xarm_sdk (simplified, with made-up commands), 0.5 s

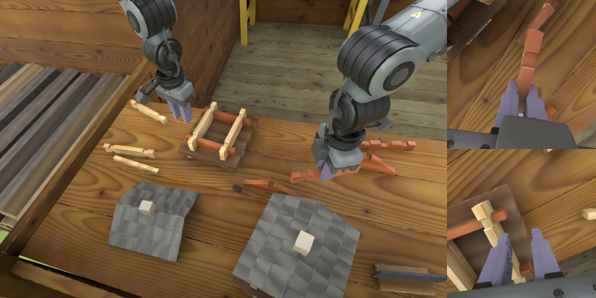R 487 -152 119, 0 0 -100, -19 -98 0, 28. L 539 256 119, 0 -1 -100, -86 -51 1, 13. Camera 883 196 621, -52 -30 -80, -39 92 -9
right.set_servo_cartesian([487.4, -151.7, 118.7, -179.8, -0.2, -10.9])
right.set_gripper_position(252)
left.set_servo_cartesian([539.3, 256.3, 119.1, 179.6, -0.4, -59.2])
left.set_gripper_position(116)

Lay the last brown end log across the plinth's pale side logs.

right.set_servo_cartesian([541.8, -233.1, 97.4, -179.8, 0.0, -49.4])
left.set_servo_cartesian([529.9, 117.8, 132.0, 179.8, -0.3, -74.9])
left.set_gripper_position(0)
